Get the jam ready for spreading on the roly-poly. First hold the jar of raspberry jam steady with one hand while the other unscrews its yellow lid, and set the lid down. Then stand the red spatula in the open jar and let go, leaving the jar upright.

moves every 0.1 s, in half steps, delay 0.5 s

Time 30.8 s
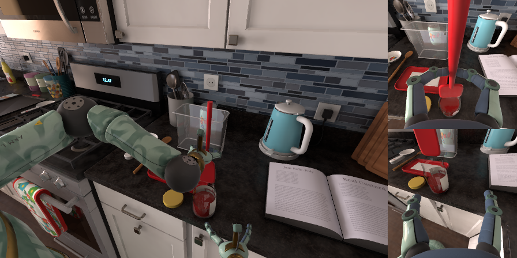C530 R524604320504534594600500496083t500450596i500549597e502615226 L513573356534530589593503463006t500509584i500492585e443543342

L493522503494500499500
L494530501
L496536501498500500500
L498542502494500501500
L499548506489500504500
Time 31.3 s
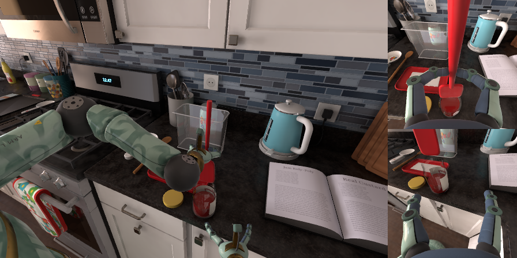C530 R524604320504534594600500496083t500450596i500549597e502615226 L513574357534531589593502464006t500509584i500492585e442544343

L503556514481500508500
L506564519473500509500
L504564520471500509500
L503558518473500509500
L503544514479500508500
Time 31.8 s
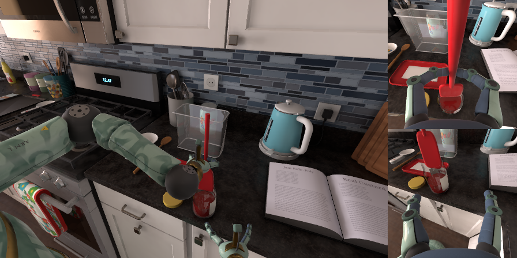C530 R524604320504534594600500496083t500450596i500549597e502615226 L513584358534536587593502463006t500509584i500492585e443548344

L501528508487500505500
L498512502492500501500
hold
hold
hold
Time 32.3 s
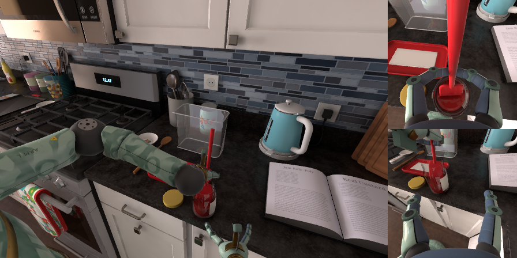C530 R524604320504535594600500496083t500450596i500549597e502615226 L515601363529558576593501463006t500509584i500492585e443557345

hold
hold
hold
hold
hold
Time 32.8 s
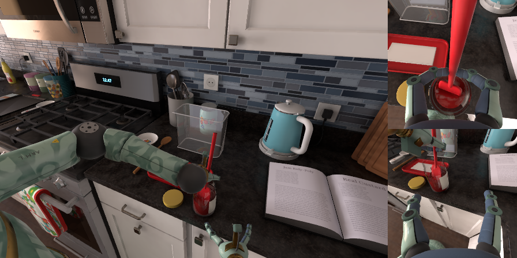C530 R524604320504534594600500496083t500450596i500549597e502615226 L515604363528562573593501463006t500509584i500492585e443560344

hold
hold
hold
hold
hold
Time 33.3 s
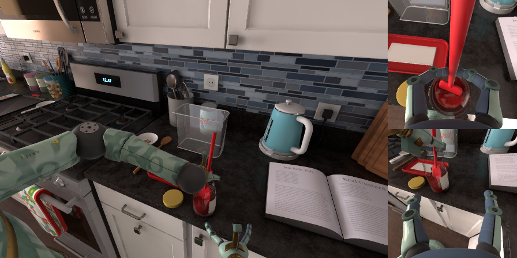C530 R524604320504534594600500496083t500450596i500549597e502615226 L515604363528562573593501463006t500509584i500492585e443560344

hold
hold
Lt500498499i500504498
L495498497t500501500i500500501
Lt500502500i500498500
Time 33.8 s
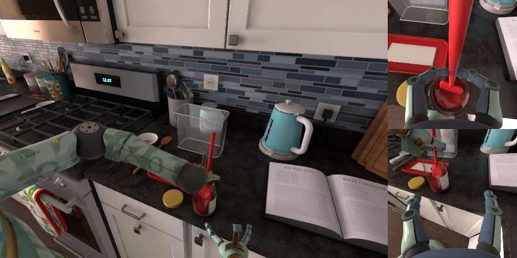C530 R524604320504535594600500496083t500450596i500549597e502615226 L515604363528562573593501463006t500509584i500492585e443560344

L498498498t500504500i500496500
Lt500511499i500488499
L497498496t500513499i500486499
L492494489t500509500
L488488478i500494500
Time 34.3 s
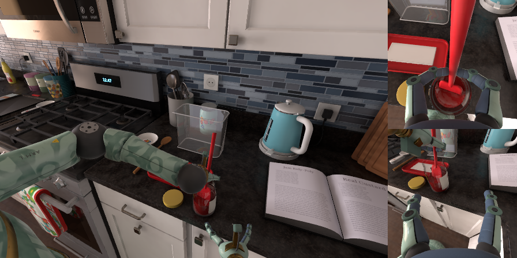C530 R524604320504534594600500496083t500450596i500549597e502615226 L515604363528562573593501463008t500510585i500491586e443560344

L482482461
L478478447
L474474438
L473470432
L473470430
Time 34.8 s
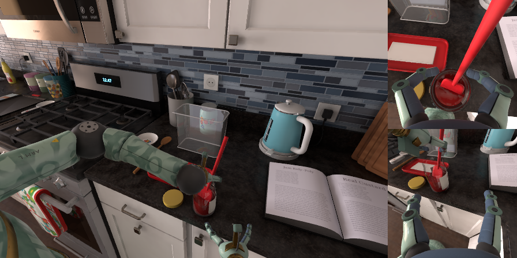C530 R524604320504535594600500496083t500450596i500549597e502615226 L514603362528562573593501463035t500523584i500478585e443559345

L473472434
L478478449
L484486468
L491492485
hold
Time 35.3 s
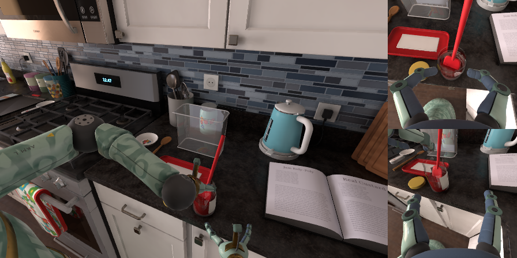C530 R524604320504534594600500496083t500450596i500549597e502615226 L508596344528562573593501463036t500524585i500477585e443554344

hold
hold
hold
hold
hold
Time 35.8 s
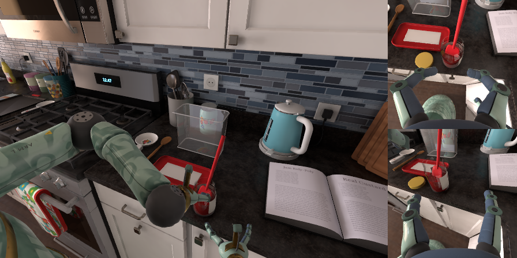C530 R524604320504535594600500496083t500450596i500549597e502615226 L504593336528562573593501463036t500524585i500477585e444552343

hold
hold
hold
hold
hold
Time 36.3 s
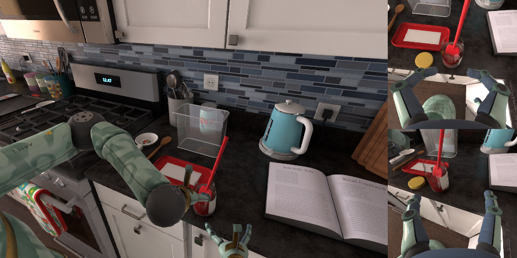C530 R524604320504534594600500496083t500450596i500549597e502615226 L504593337528562573593501463036t500524585i500477585e444552343

hold
hold
hold
hold
hold
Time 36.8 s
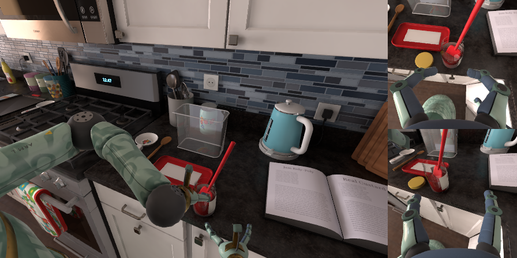C530 R524604320504535594600500496083t500450596i500549597e502615226 L504593337528562573593501463036t500524585i500477585e444552343

hold
hold
hold
hold
hold
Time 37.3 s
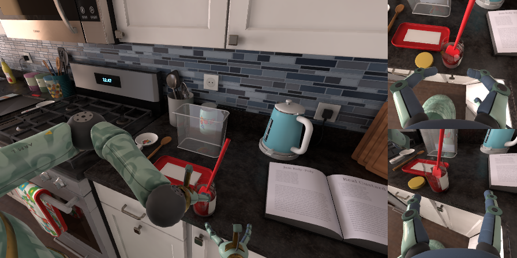C530 R524604320504534594600500496083t500450596i500549597e502615226 L504593337528562573593501463036t500524585i500477585e444552343

hold
hold
hold
hold
hold
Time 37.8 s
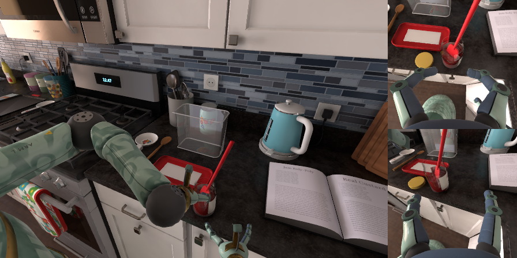C530 R524604320504534594600500496083t500450596i500549597e502615226 L504593337528562573593501463036t500524585i500477585e444552343

hold
hold
hold
hold
hold
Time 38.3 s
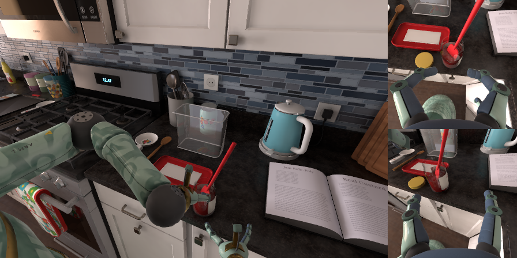C530 R524604320504535594600500496083t500450596i500549597e502615226 L504593337528562573593501463036t500524585i500477585e444552343

hold
hold
hold
hold
hold
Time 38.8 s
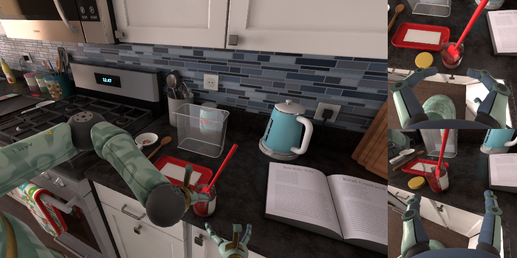C530 R524604320504534594600500496083t500450596i500549597e502615226 L504593337528562573593501463036t500524585i500477585e444552343

hold
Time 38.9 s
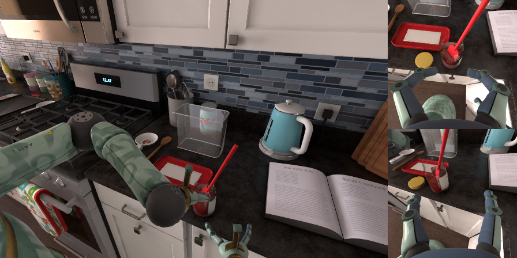C530 R524604320504534594600500496083t500450596i500549597e502615226 L504593337528562573593501463036t500524585i500477585e444552343

hold
hold
hold
hold
hold
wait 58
done
